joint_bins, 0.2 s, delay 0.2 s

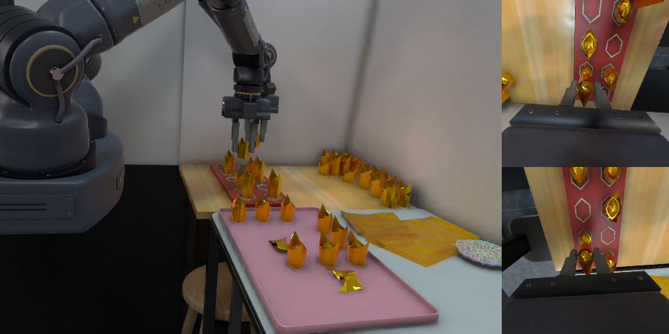R joints -37 68 8 67 -26 61 -33, 459 167 114, 0 0 -100, 100 0 0, 31. L joints -7 44 -27 86 -2 48 78, 526 311 114, 0 0 -100, -100 0 0, 32. Torso joints 510. Base. Camera 201 -862 322, 26 94 -24, 97 -25 8

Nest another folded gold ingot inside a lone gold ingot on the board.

130 137 126 128 126 118 129 71 133 139 130 129 131 116 128 72 128 128 128 128
